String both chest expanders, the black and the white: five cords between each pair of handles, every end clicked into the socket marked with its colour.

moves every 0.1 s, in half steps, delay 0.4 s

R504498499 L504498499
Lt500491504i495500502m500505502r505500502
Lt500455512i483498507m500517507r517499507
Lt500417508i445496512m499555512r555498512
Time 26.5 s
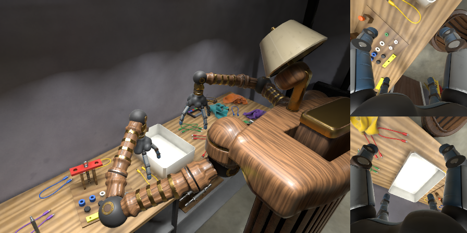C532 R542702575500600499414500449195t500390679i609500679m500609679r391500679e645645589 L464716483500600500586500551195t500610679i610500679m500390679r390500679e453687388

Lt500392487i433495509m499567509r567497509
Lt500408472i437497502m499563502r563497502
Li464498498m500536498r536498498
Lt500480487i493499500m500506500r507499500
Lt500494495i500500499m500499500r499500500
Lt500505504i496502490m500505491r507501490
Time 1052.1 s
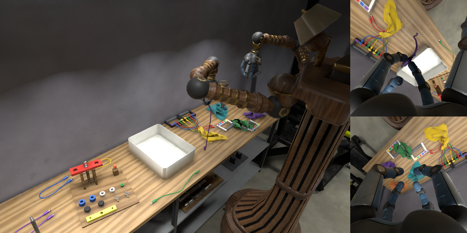C532 R649664675499600500421500562044t500468678i531500679m500531678r468500679e745614710 L563691607500600499570499429163t500648655i517500679m500466632r489500676e532616508

L466574543502494502500
L466574543502494502500
L466574543502492502500
L464574546502490502500e501546546
L462570546505484503500
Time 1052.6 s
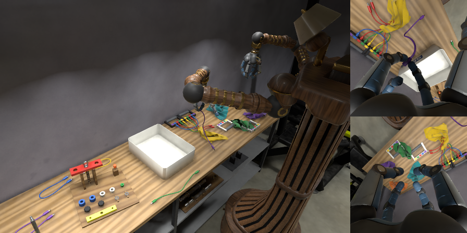C532 R648664675500600500421500562044t500468678i531500679m500531678r468500679e745614710 L553712619501600499575499434163t500648655i517500679m500466632r489500676e530627519

L460564546507478503500
L460554544506472501500
L460548544508466501500e507540533
L461540540510462502500e506532529
L463534536510462502500e506530527
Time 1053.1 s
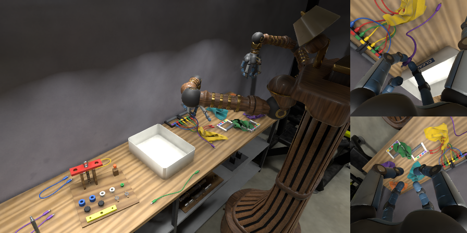C532 R648664675499600500421500562044t500468678i531500679m500531678r468500679e745615710 L542735633500600500583500444163t500648655i517500679m500466632r489500676e529644532

L465532536510462501500
L467526535510460501500
L467526533508460503500
L467526533508460503500
L467526535510460501500e510526529
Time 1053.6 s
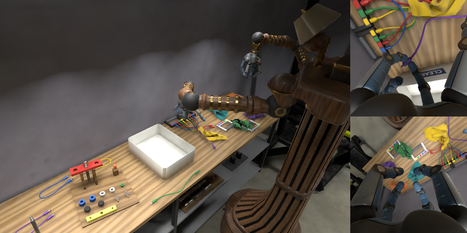C532 R649665675500600500421500562044t500468678i531500679m500531678r468500679e745614710 L532747644500600505596502471163t500648655i517500679m500466632r489500676e531651538

L465526534510460501500e511520531
L467526535510460502500
L468528533510462502500
L468534531508464501500
L472544528508468501500
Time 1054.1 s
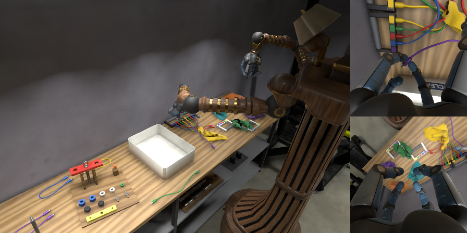C532 R648664675500600500421500562044t500468678i531500679m500531678r468500679e745614710 L522755654497599512600502509163t500648655i517501679m500466632r489500676e533659545

L485552518506480501500
L495554505504492501500e515534520
L498542500e512524514
L500524498e508514513
L501510496500500502500e505508509
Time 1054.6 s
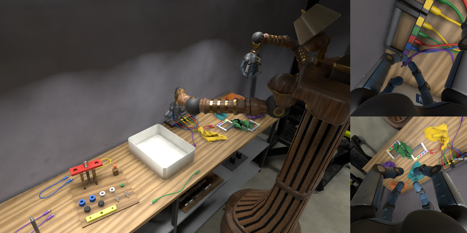C532 R649664675500600500421500562044t500468678i531500679m500531678r468500679e745614710 L513765664492598516590500543163t500648655i517501679m500466632r489500676e537667553

hold
hold
hold
hold
hold
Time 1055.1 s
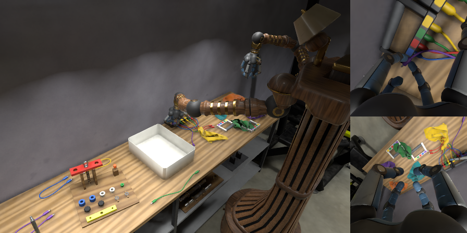C532 R649664675500600500421500562044t500468678i531500679m500531678r468500679e745614710 L512775665490598517589501546163t500648655i517501679m500466632r489500676e539672555

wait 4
L500498498
hold
hold
hold
L499500496
L497502496
L498502498502502502500
L500504498504502501500
L501506496504500501500
L502506498
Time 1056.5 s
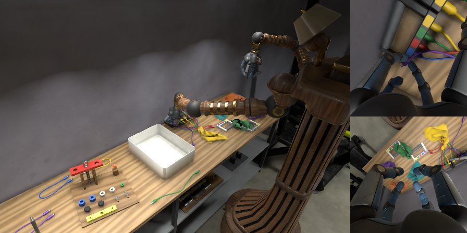C532 R649664675499600500421500562044t500468678i531500679m500531678r468500679e745614710 L511776664490598517589501546163t500648655i517501679m500466632r489500676e539672555

L500508498502500502500
L500508498502500502500
hold
hold
Li492498499r491500503
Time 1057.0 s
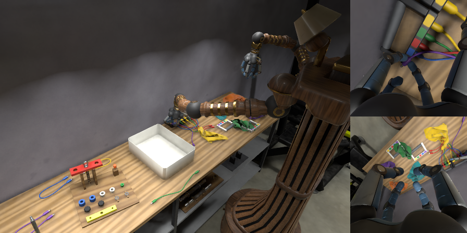C532 R649664675499600500421500562044t500468678i531500679m500531678r468500679e745614710 L511776665489597520589500546163t500648655i518501679m500466632r491500675e538673553

Lr490500503
L502508498i492497499r490500503
Li492497499r492500502
Li490498497r499500500
Li488499495r504500499
Li487500493r507500498
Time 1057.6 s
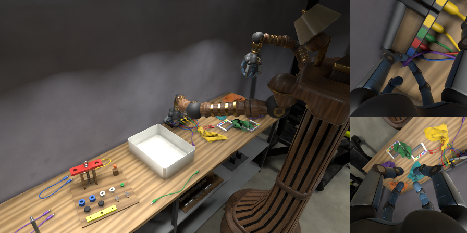C532 R649664675499600500421500562044t500468678i531500679m500531678r468500679e745614710 L511776665488597521589501546163t500648655i517500681m500466632r485500677e538673553

Li493502495r510500497
Li497503497r511500497
Li499504498r511499496
Li499504497r513498494
Li497504497r516497491
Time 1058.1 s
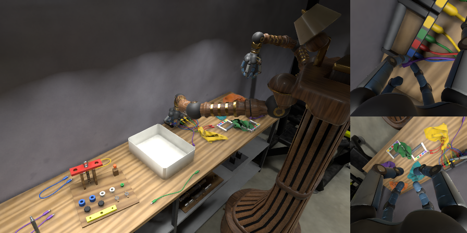C532 R649664675499600500421500562044t500468678i531500679m500531678r468500679e745614710 L511776665488597522589500546163t500648655i512499680m500466632r480501678e538673552

Li494504497r515497491
L502504498i492503498
L502498500i492502499r510502493
L504490499i492500499r506504495
L502486500i492498498r503506496
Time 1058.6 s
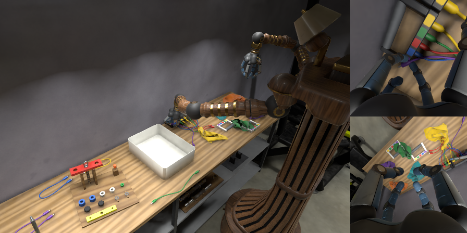C532 R649664675499600500421500562044t500468678i531500679m500531678r468500679e745614710 L511776664488597521589501546163t500648655i515501678m500466632r486500678e538674552

L500482498i491494496r497507500
L501486496i491492495r494506503
hold
Li503500500r499496502
Li506504502r501495501
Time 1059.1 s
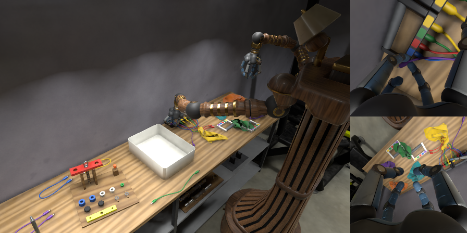C532 R648664675500600500421500562044t500468678i531500679m500531678r468500679e745614710 L511775665489597521589501546163t500648655i512503680m500466632r490501673e538672552

hold
Li489501493r511499496
Li484500490r516499490
Li484500489r516499490
Li484500489r516499489
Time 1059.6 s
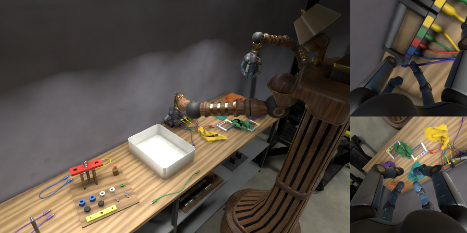C532 R649664675499600500421500562044t500468678i531500679m500531678r468500679e745614710 L511773664489597521589501546163t500648655i510498678m500466632r486501677e538672552

hold
hold
Li484501489
hold
hold
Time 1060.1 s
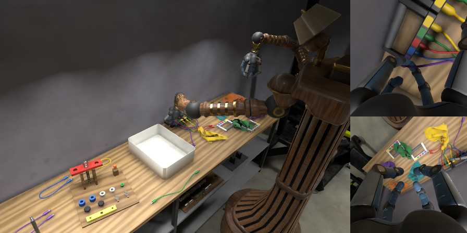C532 R649664675500600500421500562044t500468678i531500679m500531678r468500679e745614710 L511773664489597521589501546163t500648655i505500675m500466632r491500674e538672552

hold
hold
L500490498
L500480498
L502468498e497482505
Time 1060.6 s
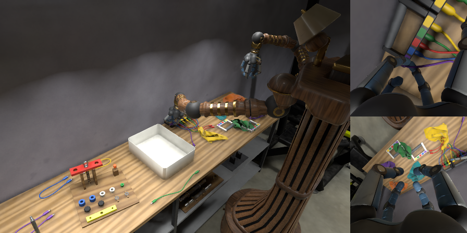C532 R649664675500600500421500562044t500468678i531500679m500531678r468500679e745614710 L511773664489597521589501546163t500648655i505499675m500466632r492500674e538672552

L502460500
L500464500
L502478498
L502488498
hold
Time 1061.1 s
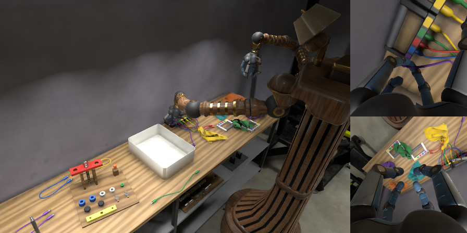C532 R648664675500600500421500562044t500468678i531500679m500531678r468500679e745614710 L511770664489597521589501546163t500648655i505500675m500466632r491500674e537670551

hold
hold
Li509500502r489500505
hold
Li509501503
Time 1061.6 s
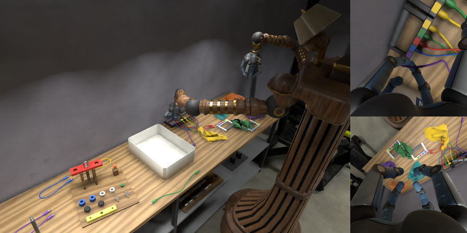C532 R649664675500600500421500562044t500468678i531500679m500531678r468500679e745614710 L511764664489597521589501546163t500648655i505500675m500466632r491500674e536667550

Li510501504
Lr498500500
Li505500501
hold
hold
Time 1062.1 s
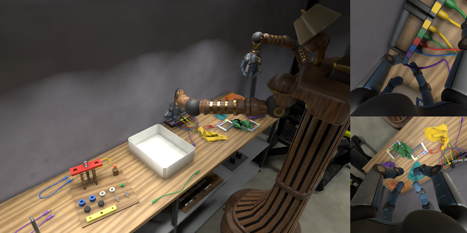C532 R649664675500600500421500562044t500468678i531500679m500531678r468500679e745614710 L511764664489597521589501546163t500648655i513500677m500466632r482500679e536667550

hold
L504502489
L509506480
L512508472
L513512466e495504479
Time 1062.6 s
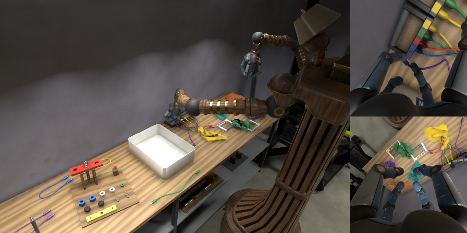C532 R649664675500600500421500562044t500468678i531500679m500531678r468500679e745614710 L511764665489597521589501546163t500648655i520500679m500466632r480500679e536667550

L515518465
L514520470
L515524476
L517528477
L517530477
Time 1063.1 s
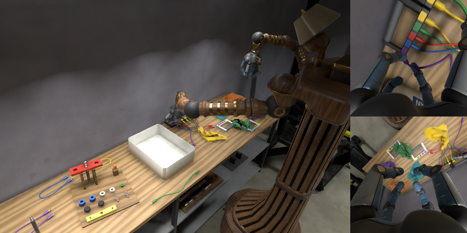C532 R649664675499600500421500562044t500468678i531500679m500531678r468500679e745614710 L514768657488597521589501546163t500648655i520500679m500466632r480500679e534668543

L515528480e503514493
L512522482
L508516485
L507508491
hold
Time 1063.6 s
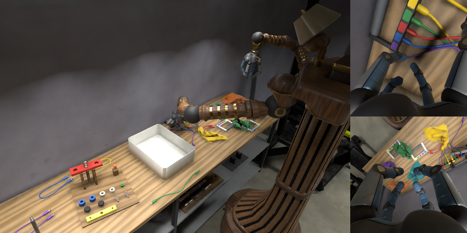C532 R648664675500600500421500562044t500468678i531500679m500531678r468500679e745614710 L517775652489597521589501546163t500648655i520500679m500466632r480500679e534672539

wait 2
Lr492500500
hold
Lr492500500
Lr492500499
Lr492500499
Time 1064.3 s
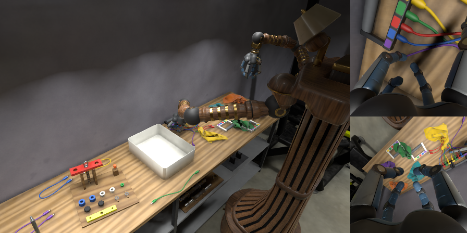C532 R648664675500600500421500562044t500468678i531500679m500531678r468500679e745614710 L519778650489597521589501546163t500648655i520500679m500466632r480500679e534673537

Lr492500499
Lr489500501
Lr489500501
hold
Lr495500501
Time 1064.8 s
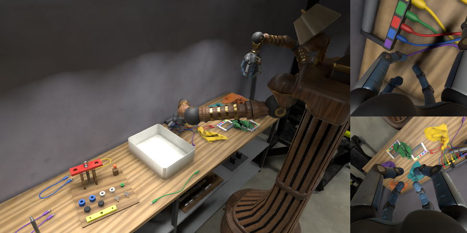C532 R648664675500600500421500562044t500468678i531500679m500531678r468500679e745614710 L519778650489597521589501546163t500648655i520500679m500466632r469500678e534673537

hold
hold
L502488498
L500478498500502500500
L490468499496508499500
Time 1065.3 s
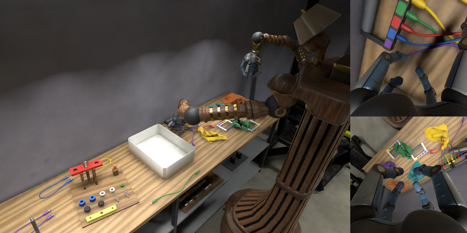C532 R648664675500600500421500562044t500468678i531500679m500531678r468500679e745614710 L519778650489597521589501546163t500648655i520500679m500466632r456500679e534673537

L478466499490516498500
L465474499485526496500
L460486500481532495500e508480555
L458490500479532495500
L458488502481532495500
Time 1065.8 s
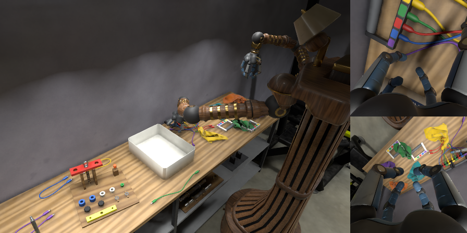C532 R649664675500600500421500562044t500468678i531500679m500531678r468500679e745614710 L517773650490598519591501542163t500648655i520500679m500466632r455500679e534671537

L468490501485526494500
L480494499490518498500
L492496497494508501500
hold
hold
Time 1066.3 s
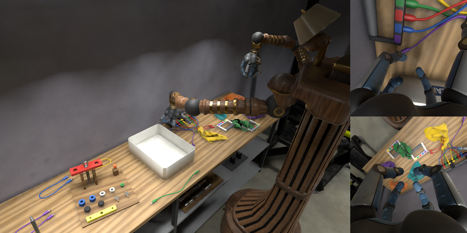C532 R648664675500600500421500562044t500468678i531500679m500531678r468500679e745614710 L506770650499600504599500513163t500648655i520500679m500466632r455500679e536666550

hold
hold
hold
hold
Lr508500501
hold
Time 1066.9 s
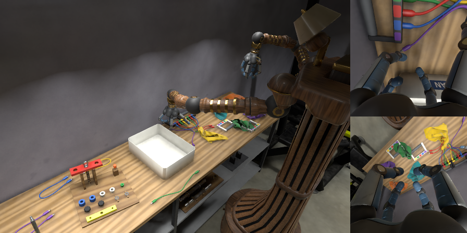C532 R649664675500600500421500562044t500468678i531500679m500531678r468500679e745614710 L504769649500600500600500507163t500648655i520500679m500466632r455500679e537666555

Lr508500501
Lr508500501
Lr508500501
Lr508500501
Lr510500499
Lr511500497
hold
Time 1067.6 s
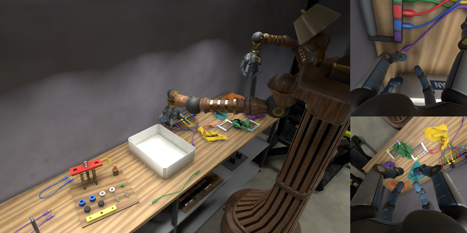C532 R649664675500600500421500562044t500468678i531500679m500531678r468500679e745614710 L504769649500600500600500507163t500648655i520500679m500466632r464500681e537666555

hold
L505508503500510500500
L508520511500518500500r501500500
L513530516500526500500
L515536518500532500500
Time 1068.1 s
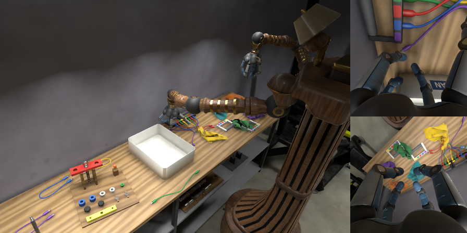C532 R648664675500600500421500562044t500468678i531500679m500531678r468500679e745614710 L504769649500600500600500507163t500648655i520500679m500466632r478500679e537666555

L514538514500524500500e521522535
L507534507500514500500e519516532
L503524504i503499502e517518520
L500518500i509495505e514518514
L500512498i514490507
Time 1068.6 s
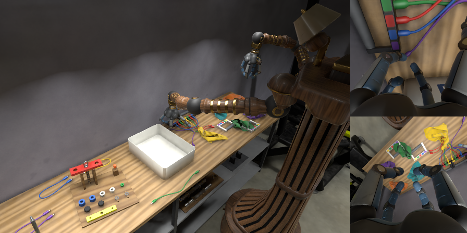C532 R648664675500600500421500562044t500468678i531500679m500531678r468500679e745614710 L506776653500600500599500488163t500648655i520500679m500466632r480500679e540671560

Li518487507
Li518487507
Li518487507
Li518487507
L496510499498498500500
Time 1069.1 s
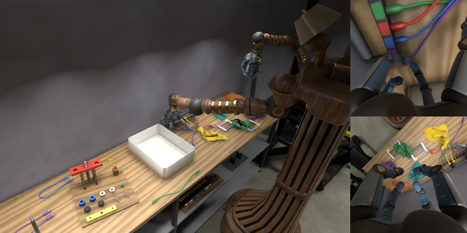C532 R649664675499600500421499562044t500468678i531500679m500531678r468500679e745614710 L508781654500600501598500481163t500648655i513504676m500466632r480500679e542673562

Li518487507
hold
hold
L496506501
L498506500496498501500
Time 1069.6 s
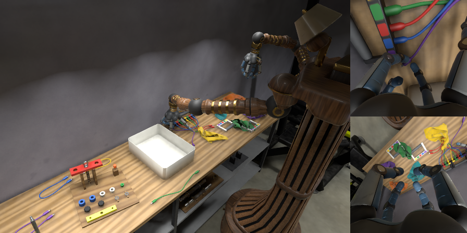C532 R649664675499600500421500562044t500468678i531500679m500531678r468500679e745614710 L508781654501600501598500480163t500648655i513502676m500466632r480500679e542673562

Li518487507
L496510499i518487507
L496510499498498500500
hold
Li518487507
hold
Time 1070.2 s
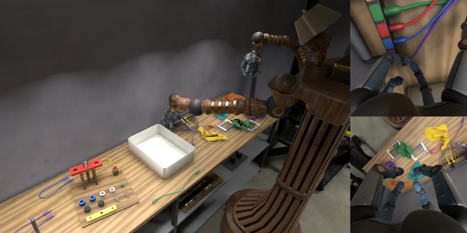C532 R649664675499600500421500562044t500468678i531500679m500531678r468500679e744614710 L508781654501600501598500480163t500648655i513501676m500466632r480500679e542673562

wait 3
L495510497
L495508493
L494508487
L495508482496496501500i518488506
L495508481i518488506
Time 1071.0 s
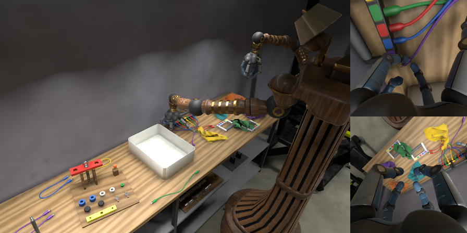C532 R649664675499600500421500562044t500468678i531500679m500531678r468500679e744614710 L508781654501600501598500479163t500648655i513501676m500466632r480500679e541673561

L493508481i516490505
L493510483496496501500i510492503
L494510487i500494500
Li493495498
L497508492
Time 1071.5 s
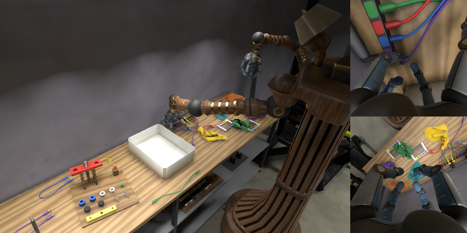C532 R649664675499600500421500562044t500468678i531500679m500531678r468500679e745614710 L508781651500600502598500479163t500648655i524498680m500466632r480500679e540673558

hold
L499502496498496500500i498495500
Li498495499
Li497495499
Li497496499
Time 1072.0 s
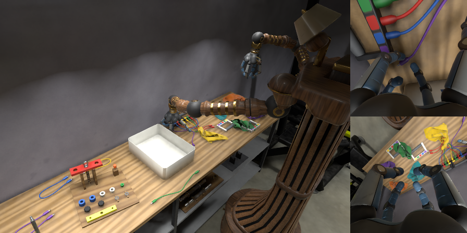C532 R648664675499600500421500562044t500468678i531500679m500531678r468500679e745614710 L508781649500600501598500480163t500648655i523498681m500466632r480500679e539673556

Li498497499
Li499498500
hold
Lr501500500
Li506493501
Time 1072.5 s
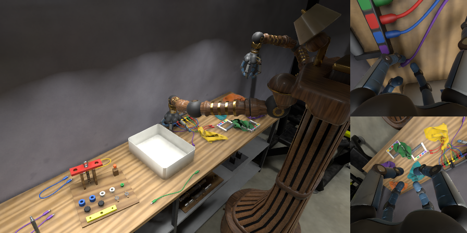C532 R649664675499600500421500562044t500468678i531500679m500531678r468500679e745614710 L507782649500600501598500481163t500648655i518494679m500466632r480500679e539673556

Li508493501
Li508495500
Li508501500
Li506508501r499500500
Li503513502
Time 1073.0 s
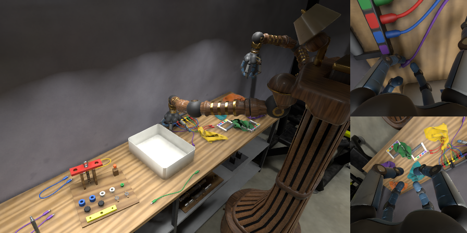C532 R649664675499600500421500562044t500468678i531500679m500531678r468500679e745614710 L507782649500600500598500482163t500648655i517491679m500466632r480500679e539673556

L502498498i499513502
Li492511500
Li492504500
Li492495499
Li493487498
